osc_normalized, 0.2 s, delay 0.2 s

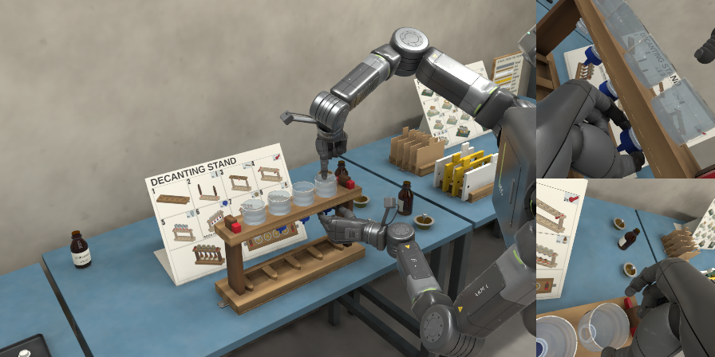R 473 -211 290, 0 0 -100, 5 -100 0, 44, tips 15 6 124, 15 87 126, 6 43 74, -10 40 66, -22 39 59. L 467 -202 169, 55 -84 1, -84 -54 2, 15, tips 16 -25 125, 16 -64 126, 7 -45 63, -11 -43 56, -22 -42 51. Base. Camera 339 1061 910, 20 -87 -45, -98 -20 -4

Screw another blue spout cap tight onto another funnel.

[0.000, 0.000, 0.000, 0.000, 0.000, 0.000, 0.09, 0.000, 0.000, 0.000, 0.000, 0.000, 0.000, 0.000, 0.000, 0.000, 0.000, 0.000, 0.000, 0.000, 0.000, 0.000, 0.000, 0.000, 0.000, 0.000, 0.000, 0.000, 0.64, 0.000, 0.014, 0.000, -0.001, -0.013, 0.000, 0.000, 0.000, 0.000, 0.000, 0.000, 0.000, 0.000, 0.000, 0.000, 0.000, 0.000, 0.000]
